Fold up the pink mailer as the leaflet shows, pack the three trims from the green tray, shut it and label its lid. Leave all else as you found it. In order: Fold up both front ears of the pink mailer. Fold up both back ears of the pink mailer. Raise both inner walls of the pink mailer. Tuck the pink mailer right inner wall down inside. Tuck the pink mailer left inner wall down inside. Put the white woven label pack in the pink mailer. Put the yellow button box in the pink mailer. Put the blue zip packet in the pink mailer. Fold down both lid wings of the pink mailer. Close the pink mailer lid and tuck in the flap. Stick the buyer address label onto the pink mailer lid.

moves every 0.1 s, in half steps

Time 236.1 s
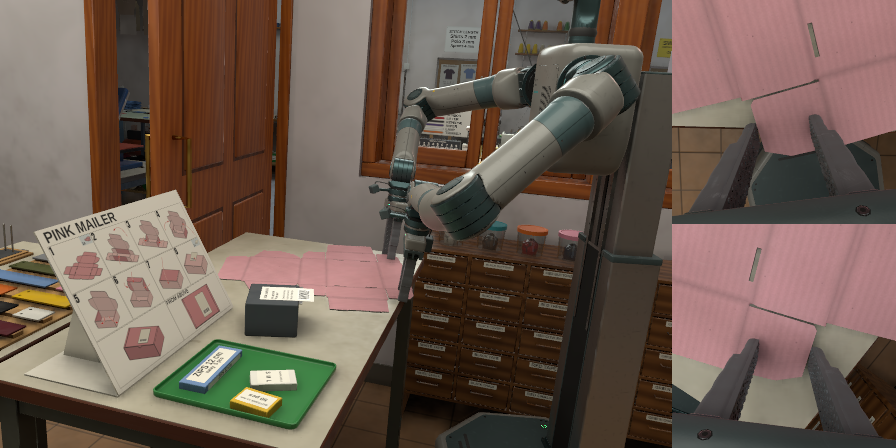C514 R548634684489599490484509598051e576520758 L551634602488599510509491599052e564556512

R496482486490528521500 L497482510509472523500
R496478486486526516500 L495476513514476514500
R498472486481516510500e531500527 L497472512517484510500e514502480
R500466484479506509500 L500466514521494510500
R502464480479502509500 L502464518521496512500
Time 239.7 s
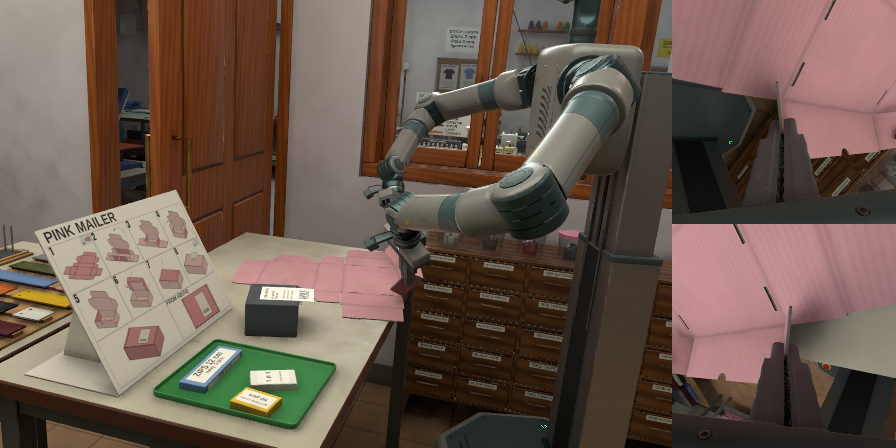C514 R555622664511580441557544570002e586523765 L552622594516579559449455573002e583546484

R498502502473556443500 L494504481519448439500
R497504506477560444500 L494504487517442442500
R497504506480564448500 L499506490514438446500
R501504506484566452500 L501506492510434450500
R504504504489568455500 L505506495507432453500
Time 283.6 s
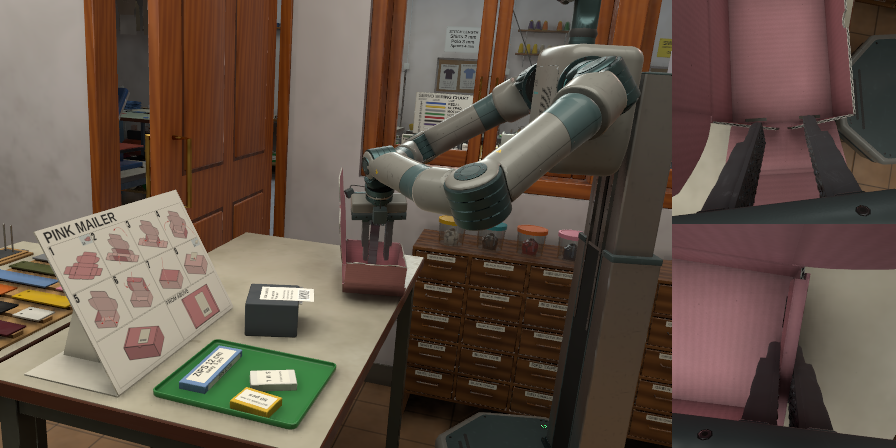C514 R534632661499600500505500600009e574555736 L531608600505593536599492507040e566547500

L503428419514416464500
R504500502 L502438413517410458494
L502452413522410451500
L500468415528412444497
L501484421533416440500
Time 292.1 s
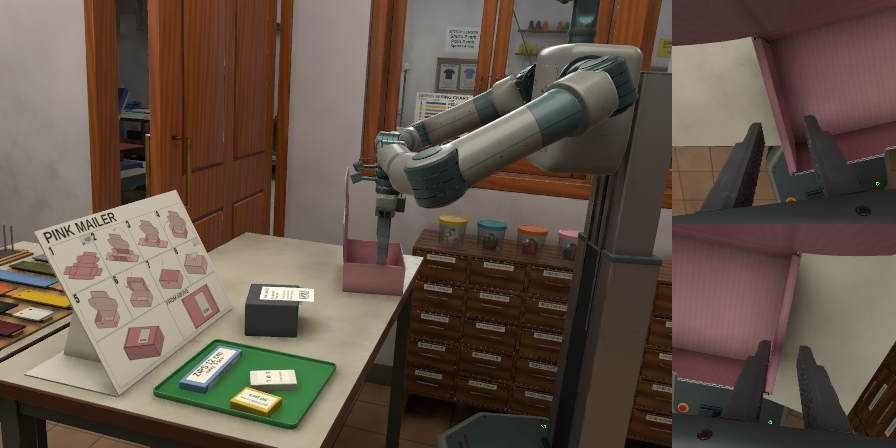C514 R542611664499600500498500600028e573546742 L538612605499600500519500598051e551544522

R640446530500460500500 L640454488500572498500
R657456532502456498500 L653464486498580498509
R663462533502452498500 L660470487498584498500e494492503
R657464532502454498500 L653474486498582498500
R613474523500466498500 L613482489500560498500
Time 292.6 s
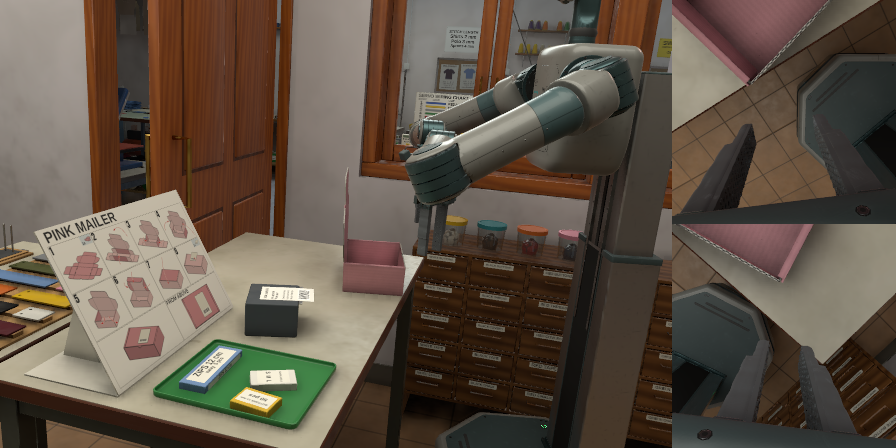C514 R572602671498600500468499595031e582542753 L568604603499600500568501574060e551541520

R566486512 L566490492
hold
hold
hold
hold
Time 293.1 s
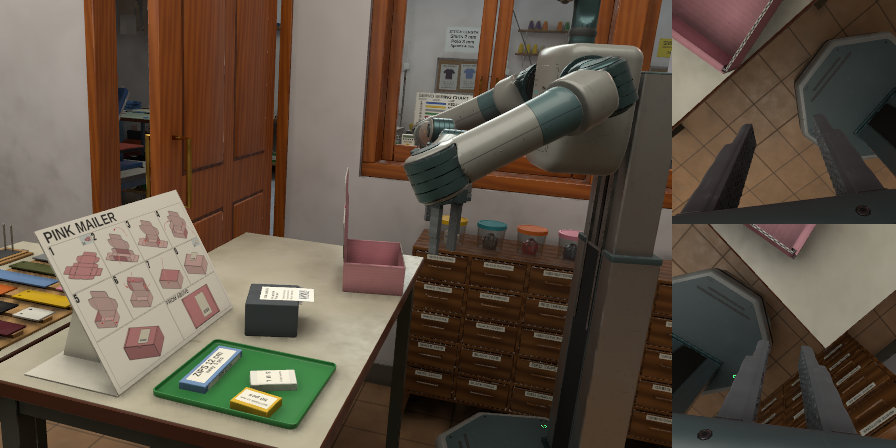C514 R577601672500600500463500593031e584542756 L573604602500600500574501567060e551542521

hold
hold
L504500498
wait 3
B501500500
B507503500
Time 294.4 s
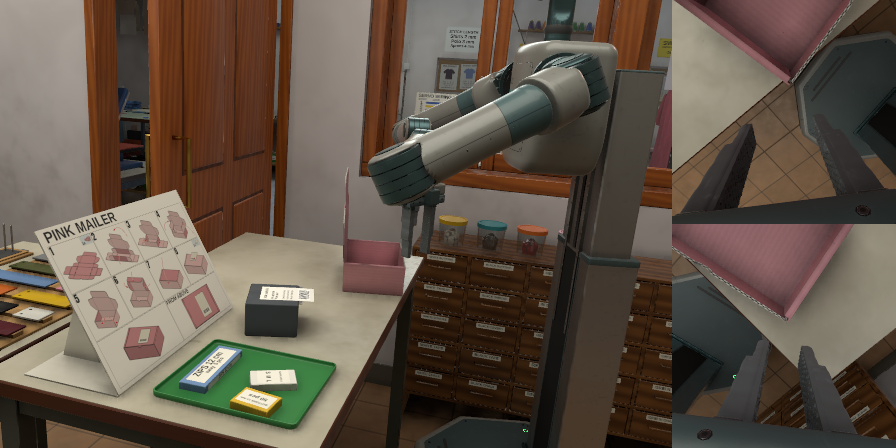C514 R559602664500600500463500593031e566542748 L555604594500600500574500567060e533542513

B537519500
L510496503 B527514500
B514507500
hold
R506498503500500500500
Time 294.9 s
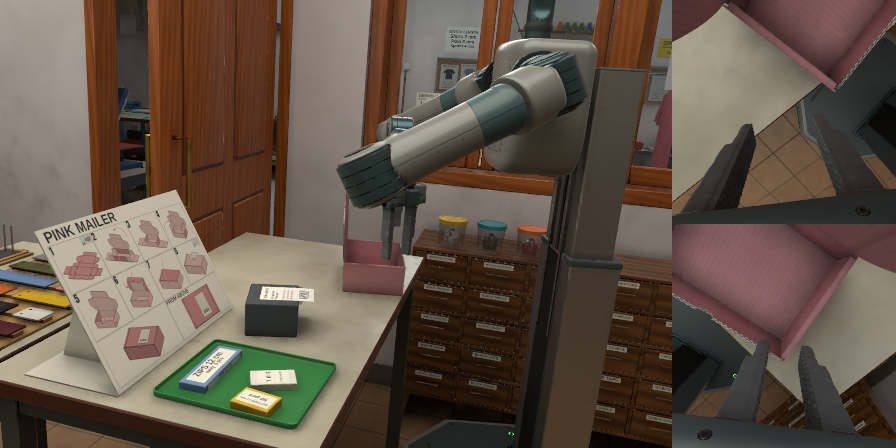C514 R547601658500600500463500593031e554542742 L543604588500600500574500567060e520542508

hold
hold
hold
hold
hold
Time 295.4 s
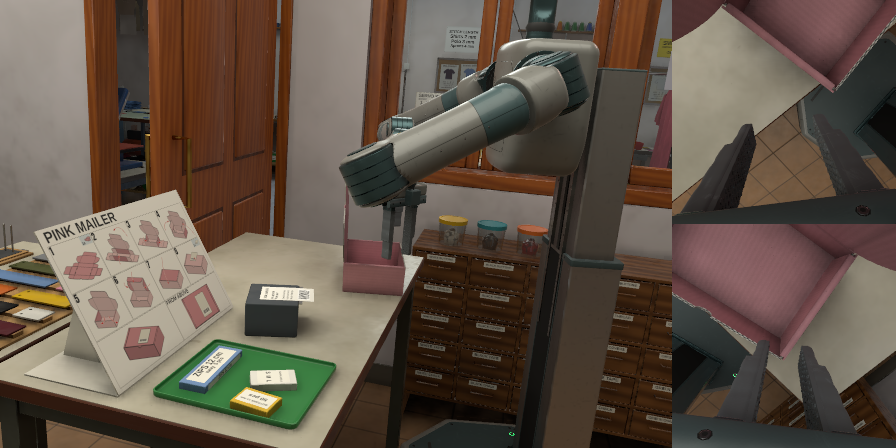C514 R547601658500600500463500593031e554542742 L543604589500600500574500567060e520542508

hold
hold
hold
hold
R496498515496494500500 L474506453500488500500
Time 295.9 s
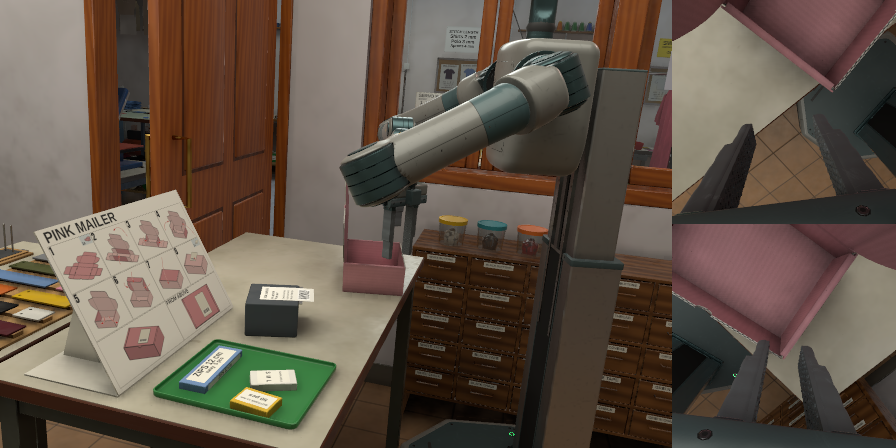C514 R547601659500600500463500593031e554542742 L543604589500600500574500567060e520542508

R491496529492490503500 L447510408500476500500
R489492542488486503500 L424516370500464500500
R489492546487484506500 L419516357500462500503
R490492548487482506500 L416518353500460500500
R488494550486482504500 L416518353500460502500
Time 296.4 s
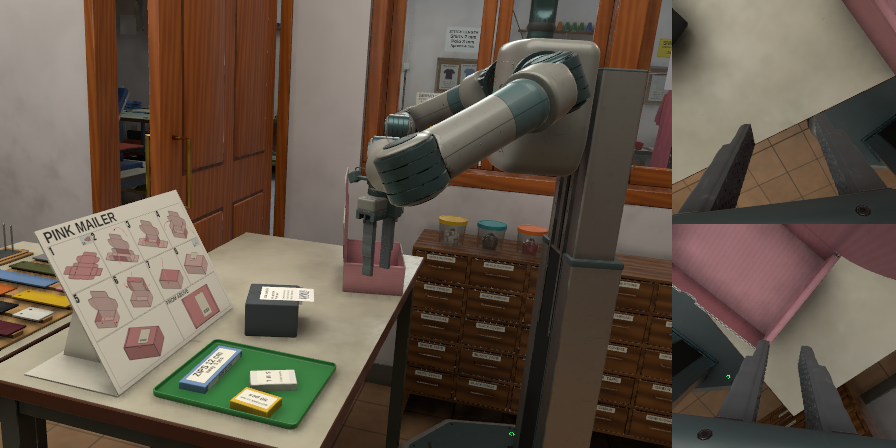C514 R545600667498600492453507588031e565535754 L527607563500600500556500583063e533535482

R486494550486482504500 L414518353500460502500e586450393
R486494550486484504500 L414518353500460502500e580452410
R488492550487484506500 L412516353500460502500e572454425
R488492550487484506500 L416516353500460500500
R488492550489484505500 L414516353500460502500
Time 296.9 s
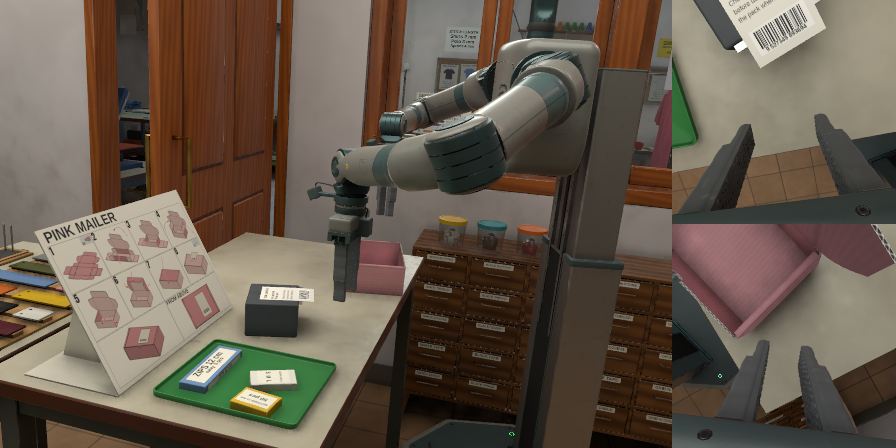C514 R542599677497598482443513581031e580525764 L510611534501600500531500595063e550526463

R488492550488484503503 L414516353498460502503
R488492550486482504500 L414518353498460502500
R488494550486482504500 L414518353498462502500
R488494550487484506500 L414518355500462502500
R488492550487484506500 L416516355500460502500e500494498
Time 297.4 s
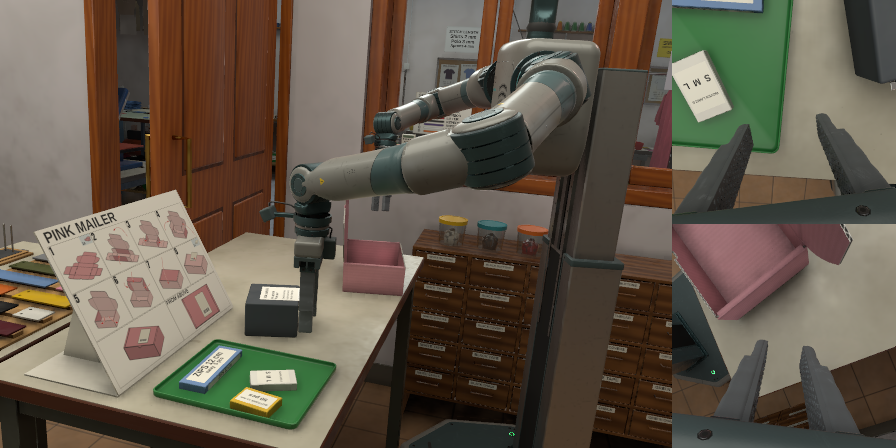C514 R539598687497596473433519572034e593517770 L492615504500600500504500600066e557522457

R488492550486484504500 L416516355498460500500e491496505
R488492548488484503500 L419516363498462500500
R492494535492488503500 L442510400498474502500
L467504445
L489500479498494502500
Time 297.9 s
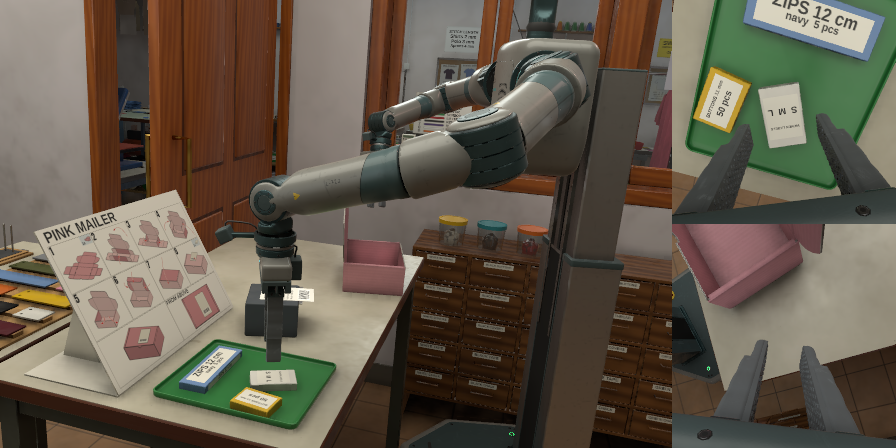C514 R537597694498594466427522565034e600512772 L479618483500600501484500599066e556522458

hold
hold
hold
L504524504
L508546503500502500500
L510562503
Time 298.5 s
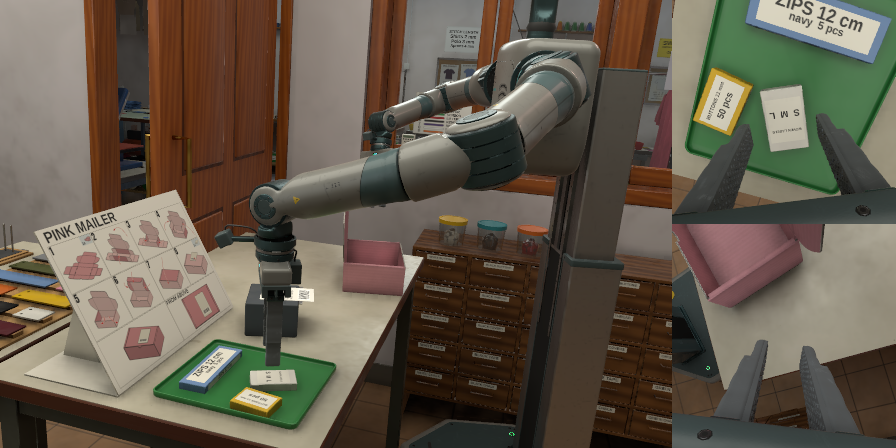C514 R537597695498594466427522565034e600512772 L479621483500600500483500599066e555524459

L508564501
L506556501
L504546502
L504530502
hold
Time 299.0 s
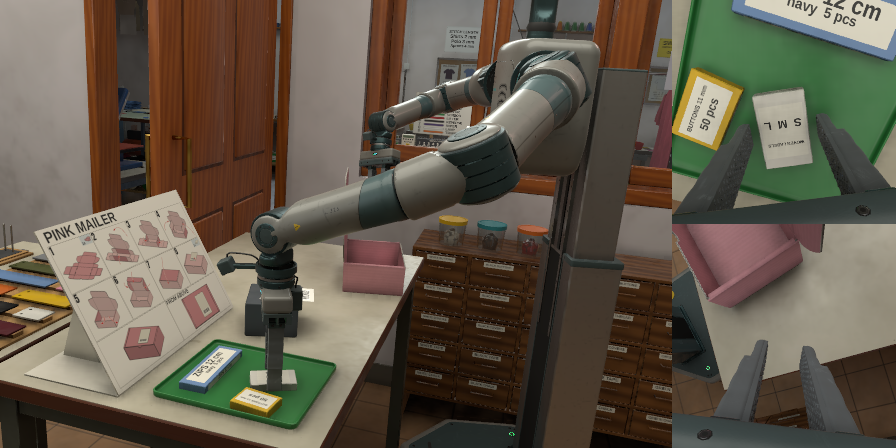C514 R537597695498594466427522565034e600512772 L480632483500600500484500599066e554529461

hold
hold
L502498500500502500482
hold
L502500500
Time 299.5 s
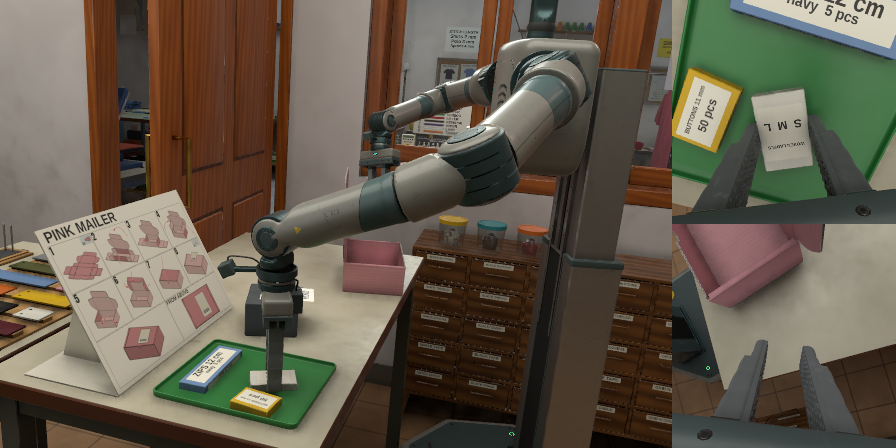C514 R537597695498594466427522565034e600512772 L480633483500600500485500599049e554529461

hold
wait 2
L502494500
L502460500
L502428500e508462483
L500430500
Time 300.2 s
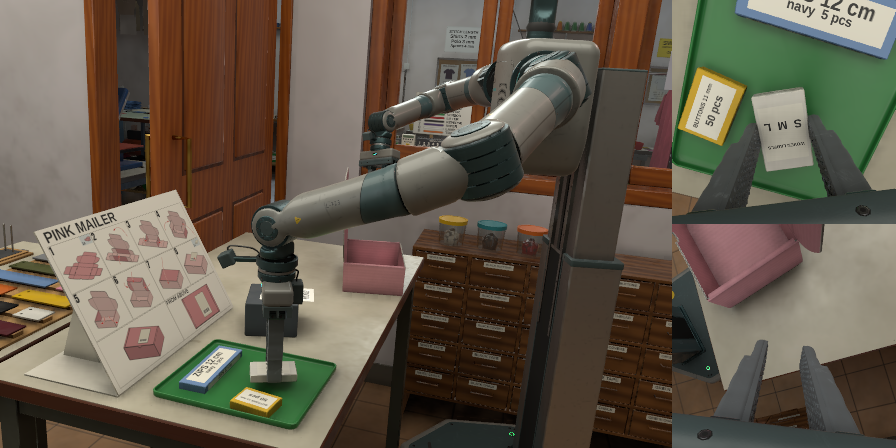C514 R537597695498594466427522565034e600512772 L480627483500600500485500599049e555527460

L502456502
hold
hold
hold
hold
L502496500
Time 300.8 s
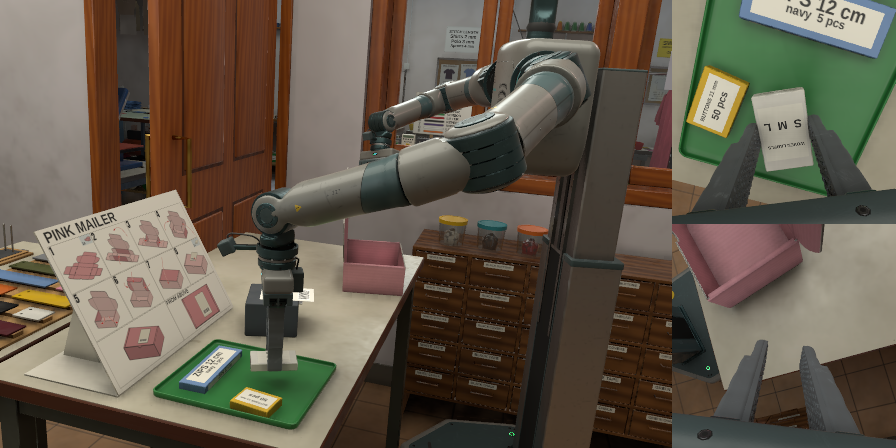C514 R537597695498594466427522565034e600512772 L480623483500600500485500599049e555524459

hold
L502494498
hold
hold
hold
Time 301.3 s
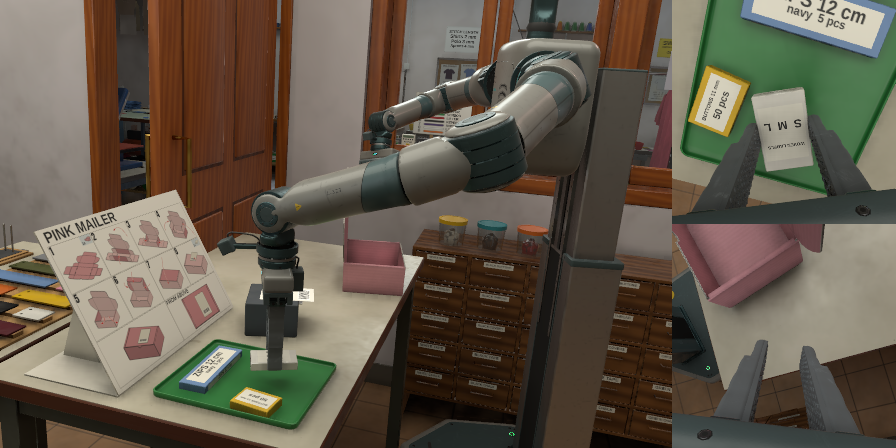C514 R537597695498594466427522565034e600512772 L480623483500600500485500599049e556524458

L529484545
L557472590500504500500
L579462626500506500500
L589458636500506500500
L591456640500506500500
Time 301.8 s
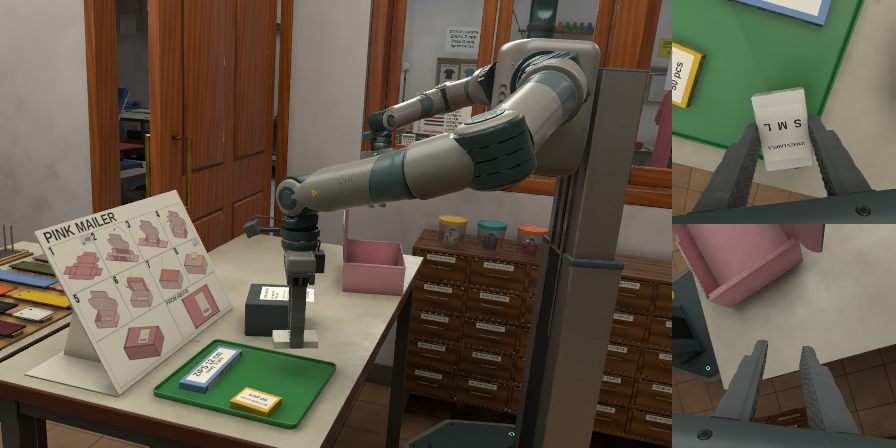C514 R537597695498594466427522565034e600512772 L490618499500600500487500599049e558523456

L591458642500506500500e491500505
L591458642502508500500e478504515
L591460642502508500500e468510522
L588464645502508498500e452520536
L580468648e437530550
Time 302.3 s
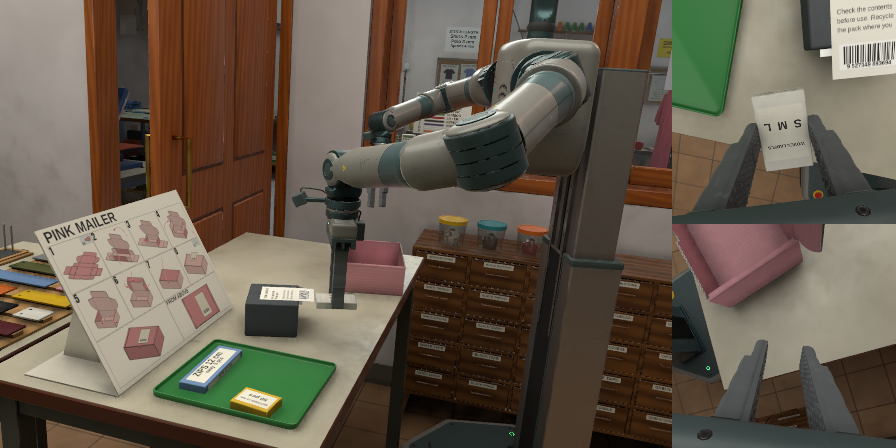C514 R537597695498594466427522565034e600512772 L508610528499600499492501600049e555524459

L573476653502506498500e422540570
L563484656500508500500e412550587
L557492660500508500500e404554606
L552496663502508500500
L550500665502508500500
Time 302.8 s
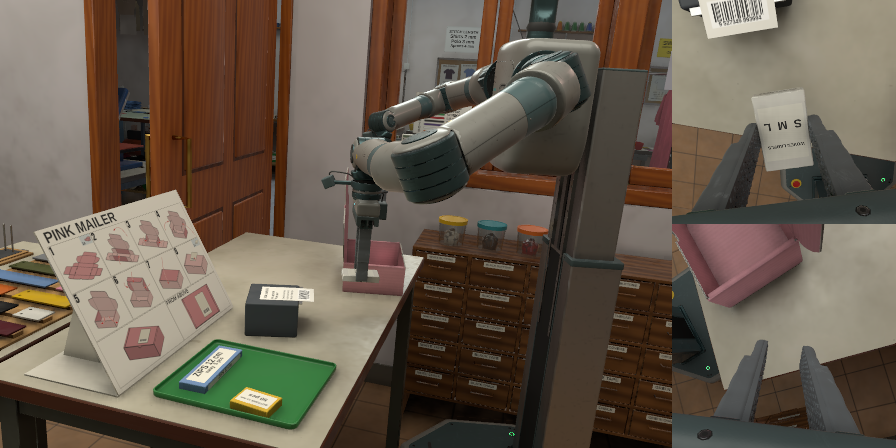C514 R537597695498594466427522565034e600512772 L521607560500600499497501600049e537533477

L548500666502508500500
L544502664502508500500
L541500662502508500500e427544668
L537500659
R502498498 L531500657502506500500
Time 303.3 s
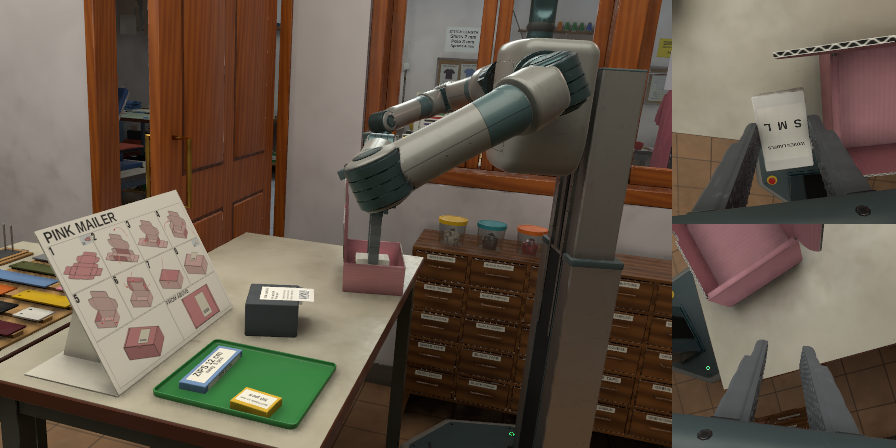C514 R537597695498594466427522565034e600512772 L529608593500600500502500600049e521544509

L527500656
L522500652500504500500
L520500653
L518502649502504500500e491508658
L517510641
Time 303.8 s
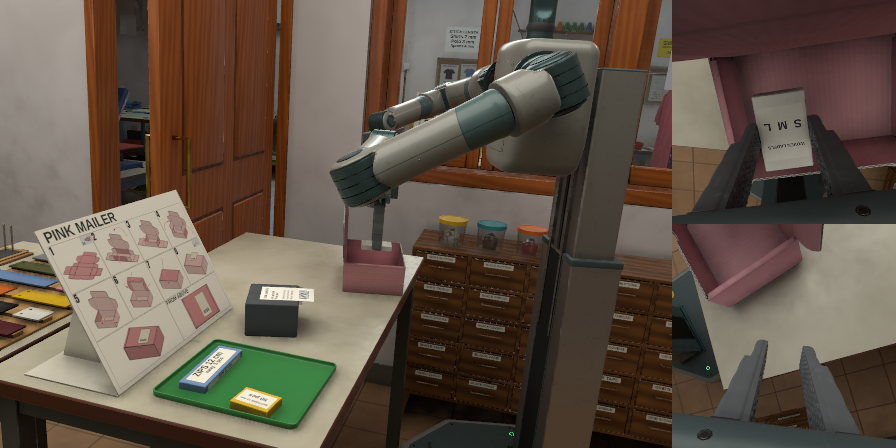C514 R537597695498594466427522565034e600512772 L533608621500600499504501600049e516549542

L515522623
L511548595502502502500
L508572564
L504592536
L502602516
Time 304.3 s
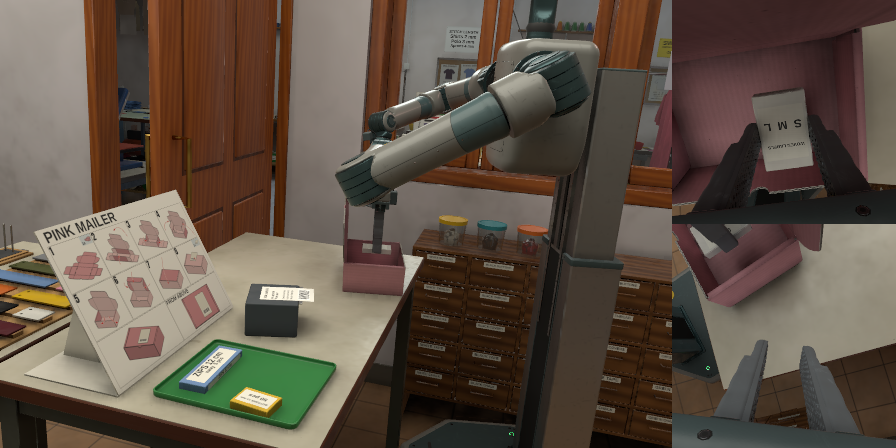C514 R537597695498594466427522565034e600512772 L535619644500600499506501600049e519554560

L503592506e525536505
L502574500
L502546500
L502524498500500500510
hold
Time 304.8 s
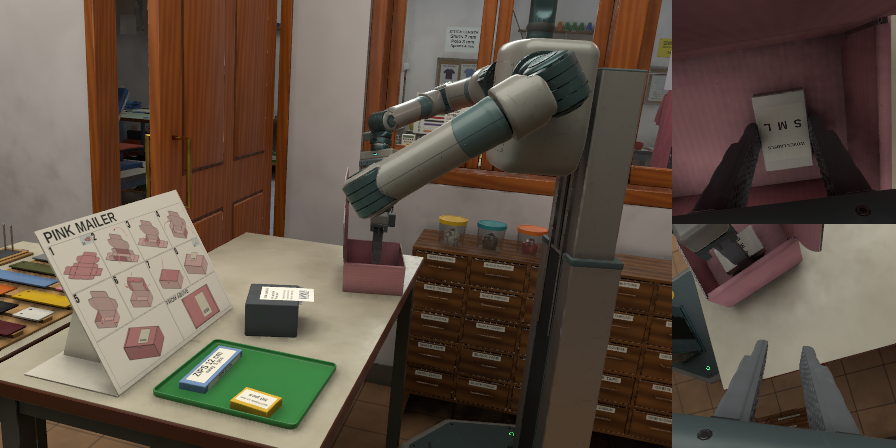C514 R537597695498594466427522565034e600512772 L536633645500600500506500600049e523560561

L502500498
hold
L502490498
L502452498
L500408496
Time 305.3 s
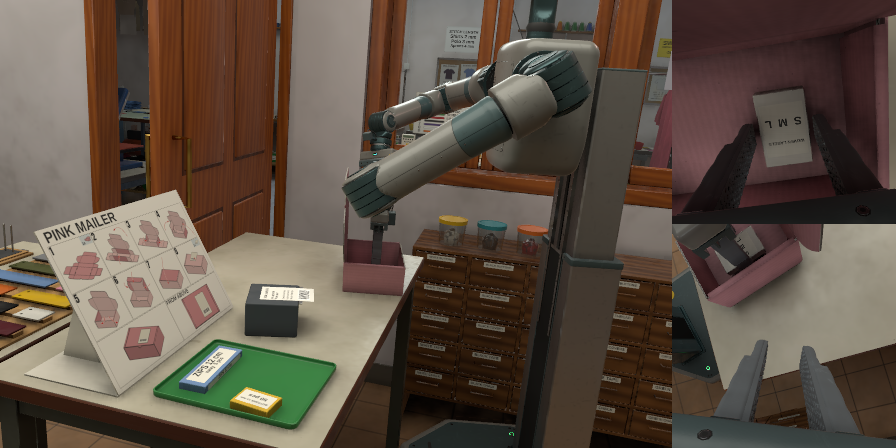C514 R537597695498594466427522565034e600512772 L536631645500600500506500600059e523560561

L498384486500504502500
L498384468500510500507
L496406434500520500500e461446446
L492432400500530500507
L486458367500540500500
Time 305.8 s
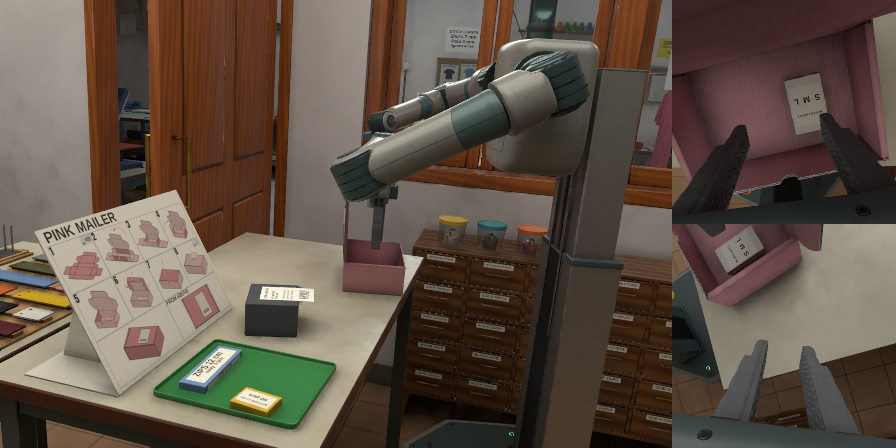C514 R537597695498594466427522565034e600512772 L534610634499600500518500598073e516550553

L484474347498546498507
L482484335498550498500
L484488333498552498504e506450332
L480492331500552500500e520446328
L472494334498550500500e530442329
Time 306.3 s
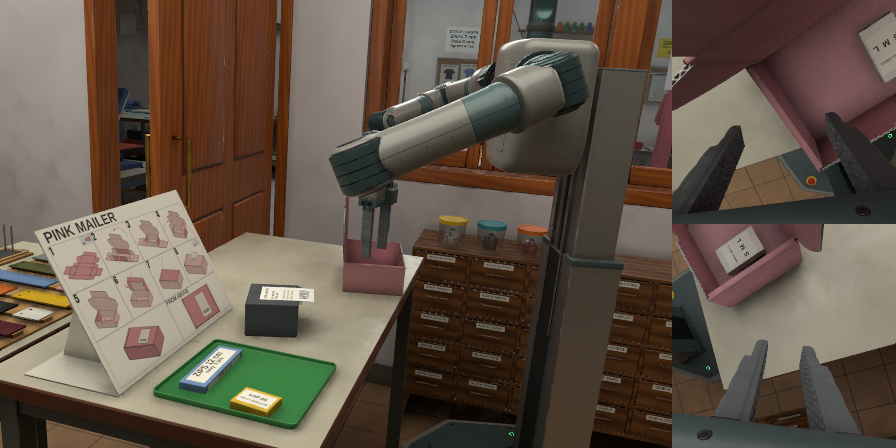C514 R537597695498594466427522565034e600512772 L530608604500600500548500588084e515541521

L464500335498550500500e543442334
L457502338498548498500e554440341
L449506339500548498500e564440347
L443508342500548500500e572440359
L441512342500548500500
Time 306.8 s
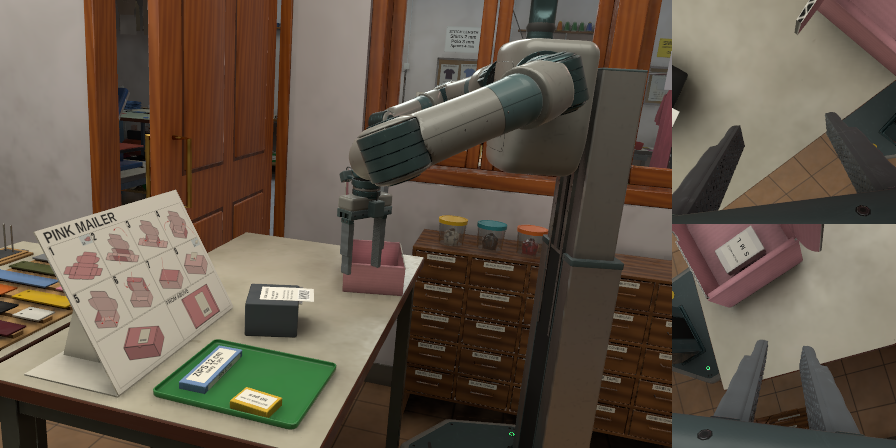C514 R537597695498594466427522565034e600512772 L520609569500600500577499564084e526529488

L437512342500548500500
L437512342498548500500
L437512342498548500500
L437510342498548502500
L437512342500548502500
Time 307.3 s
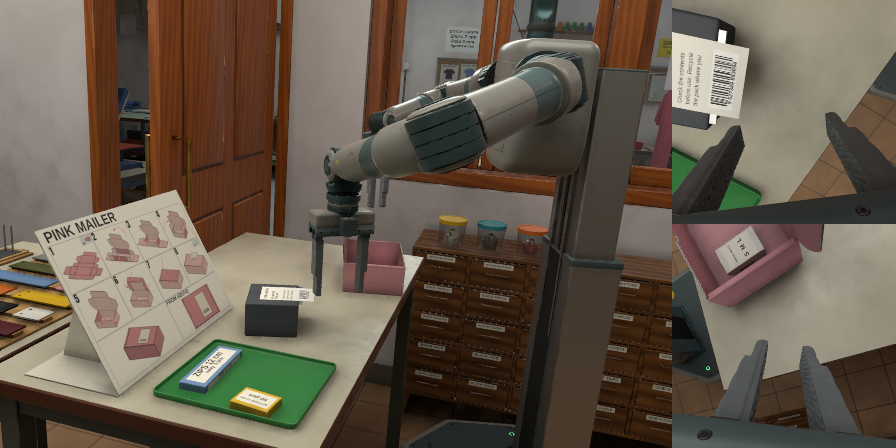C514 R537597695498594466427522565034e600512772 L506611537501600500594499535084e542519467

L437512342500548502500e562468446
L437512342500548502500e551470458
L435510343500548502500
L435510343498548502500
L437512342498548502500
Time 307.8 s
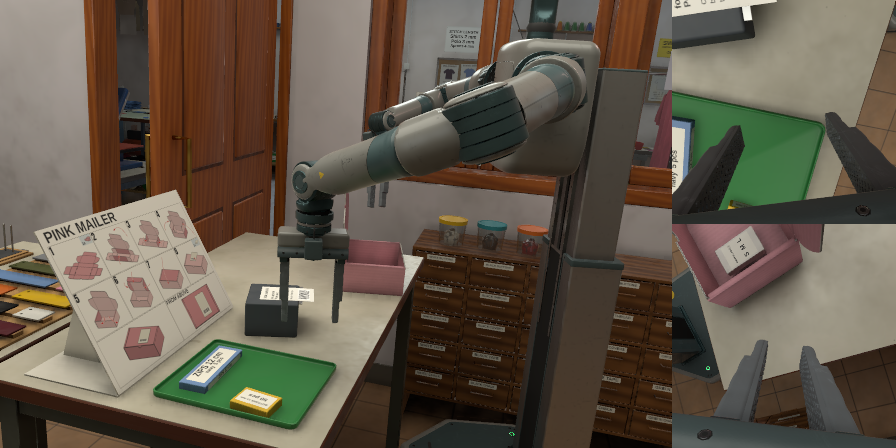C514 R537597695498594466427522565034e600512772 L493614505500600500600500502084e554514457

L437512342498548502500
L437512344498548500500
L437510344498548500500e493502505
L437512344498548500500e483506512
L440510352498544502500e474510517
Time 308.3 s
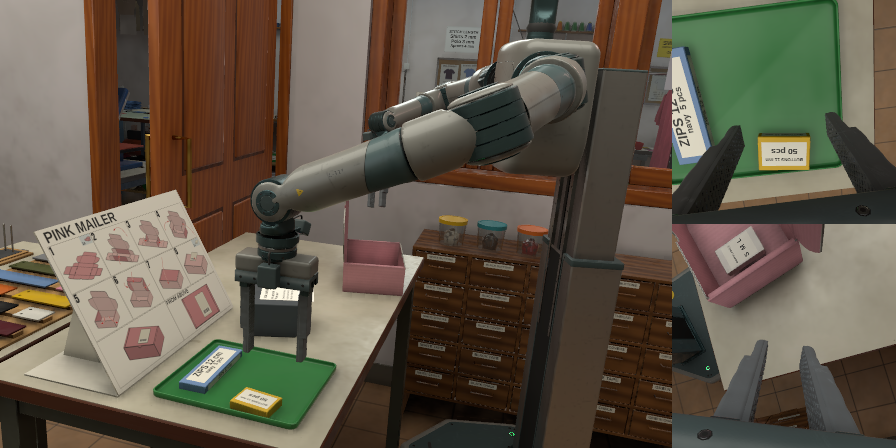C514 R537597695498594466427522565034e600512772 L479617474501600500595499470084e555514456

L457506394500532502500
L477502442
L493500479498508502500
hold
hold
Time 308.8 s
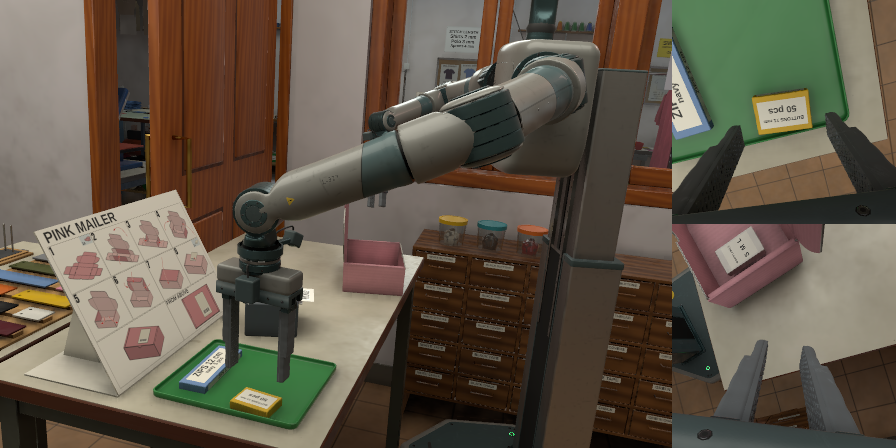C514 R537597695498594466427522565034e600512772 L475618463500600500591500459084e553515458

hold
hold
hold
L500500502
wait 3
L500522502
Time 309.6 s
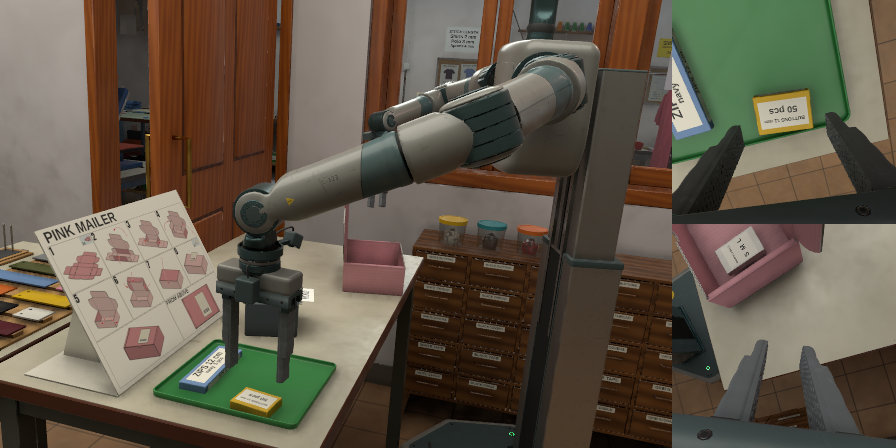C514 R537597695498594466427522565034e600512772 L475618463500600500591500459084e553515458

L500546502
L500562502
L500562502
L502556500500500500500
L502546502
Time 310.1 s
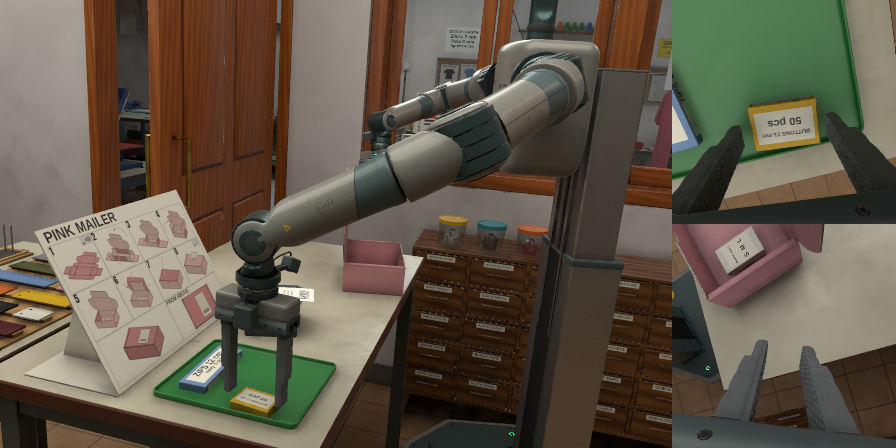C514 R537597695498594466427522565034e600512772 L475630464500600500591500459084e550521461

L502530500
hold
hold
hold
L502498502500500500483
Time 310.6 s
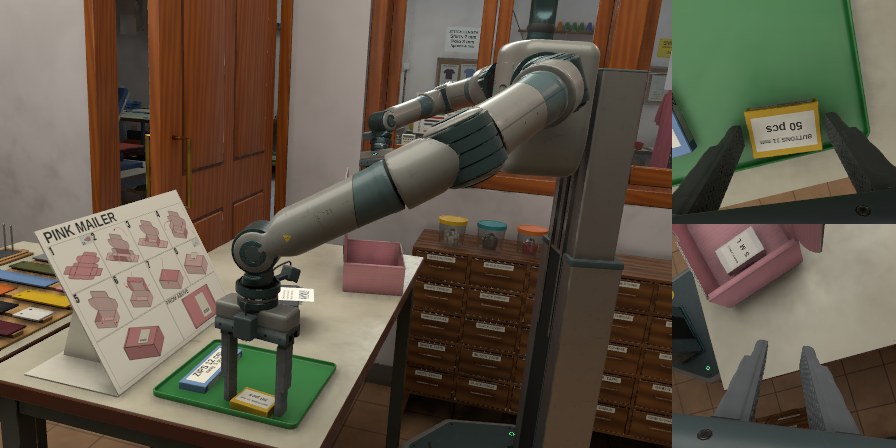C514 R537597695498594466427522565034e600512772 L475633463500600500591500459082e549523462

hold
hold
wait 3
L502492500
L502460500
L502428500e510460483
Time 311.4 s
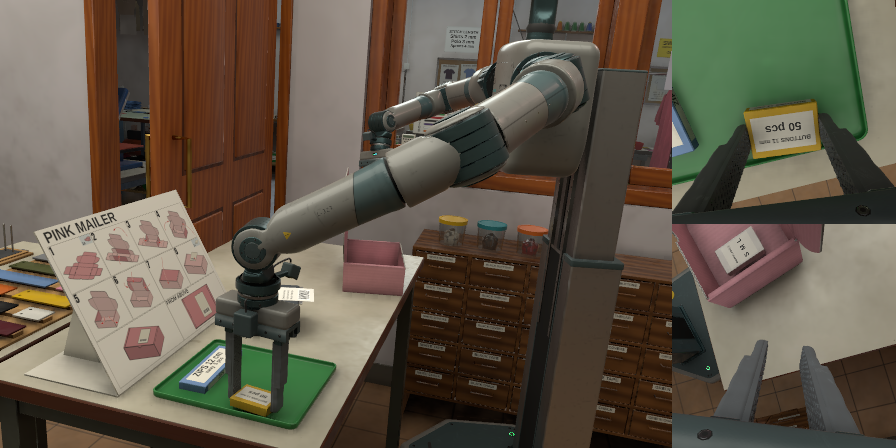C514 R537597695498594466427522565034e600512772 L475630464500600500591500459069e549523462

L502430500
hold
L504482502
hold
hold
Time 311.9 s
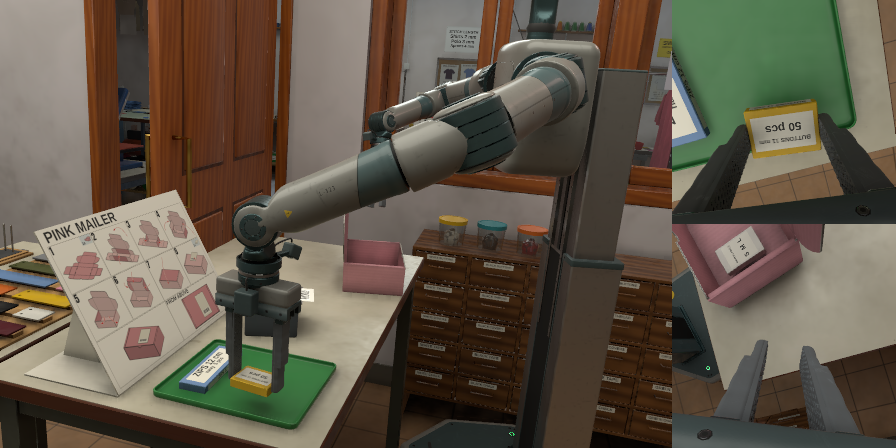C514 R537597695498594466427522565034e600512772 L475623464500600500591500459069e551518460

hold
hold
hold
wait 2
L528488549500498500500
L554480598500494500500
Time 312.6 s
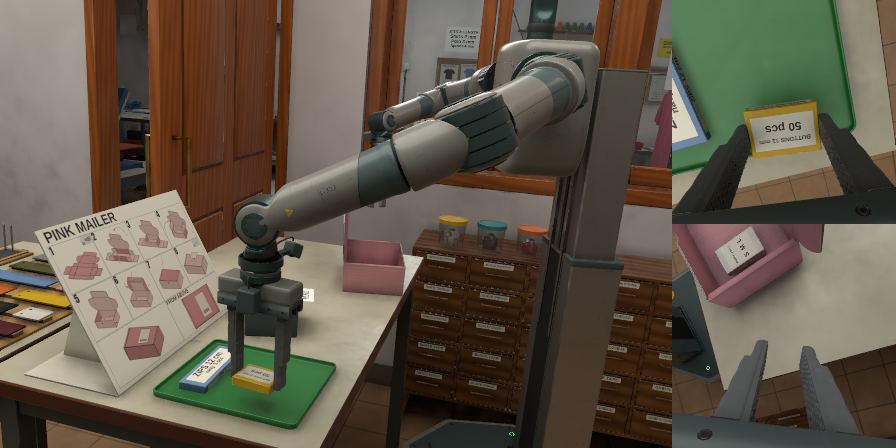C514 R537597695498594466427522565034e600512772 L477623467500600500592500460069e552517459

L577472638500492500500
L584470651500490500500e528480481
L587468655500490500500e517484488
L585470657500488500500e502490498
L585472657502488500500e491496505
